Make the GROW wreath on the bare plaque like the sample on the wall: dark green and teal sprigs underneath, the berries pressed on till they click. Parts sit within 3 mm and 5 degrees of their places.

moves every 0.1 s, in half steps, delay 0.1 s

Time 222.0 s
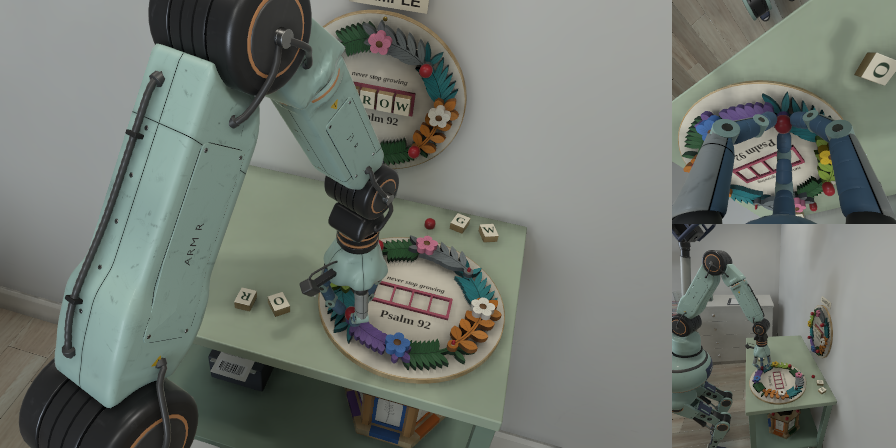C542 R513690412500600500478500598018t500482647i515508646m486508646e481556374

R500490500m502498499
R500492500m502499499
R500496500i498499499
R500498500t500501500
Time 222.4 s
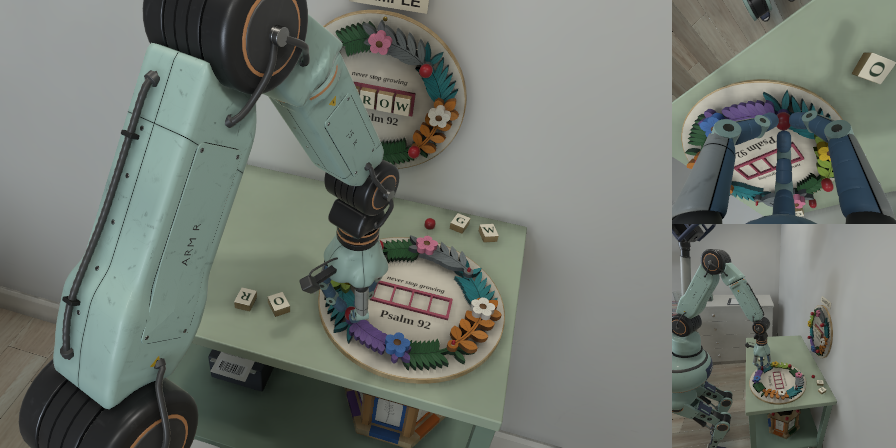C542 R513689412500600500478500598014t500484646i514508646m487507645e480555373

hold
Rt500503501i498499501m502499502
Rt500504500i498499501
Rt500504500i498499501m502498501
Rt500501499i499499499m501499498
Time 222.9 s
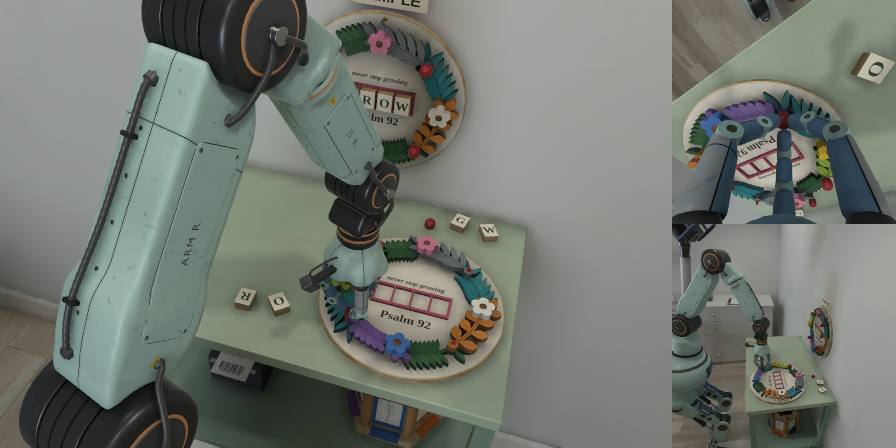C542 R513688412500600500478500598011t500486647i512507646m489507647e480555373

R497492501t500500499i500500499m500500498
R492480502t500497499i503502499m497502499
R469474510t500493500i507504501m493504501
R435476521t500492501i507504501m492504501
